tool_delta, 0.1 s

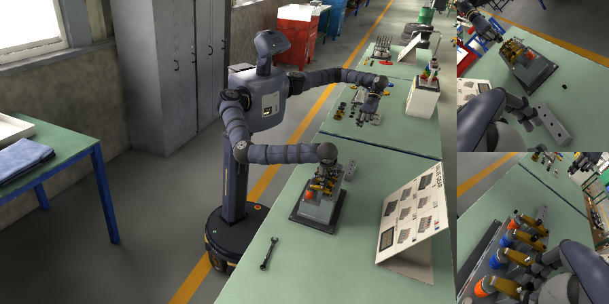R 404 779 1053, 0 100 0, 56 0 83, 5, tips 15 35 124, 24 57 125, 6 55 125, -10 42 58, -22 41 52. L 704 736 1503, 0 100 0, 62 0 78, 23, tips 15 -27 124, 24 -66 125, 6 -66 125, -9 -40 66, -21 -39 59. Base. Camera 1823, 1 53 85, 100 -3 0

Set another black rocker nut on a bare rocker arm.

R500501502500500500495t501507498i499496499m500499499r500500500l500500500 L500500500500500500499t500500500i500499500m500499500r500500500l500500500 B500500500
